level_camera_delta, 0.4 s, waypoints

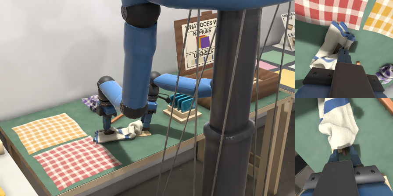R -20 832 1507, -20 98 -6, -29 0 96, 37. L -198 831 1474, -6 100 8, -59 -10 80, 2. Base. Camera 1678, 0 42 91, 100 1 0

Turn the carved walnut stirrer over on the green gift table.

R499519500500500500500 L500500500500500500501 B500500500
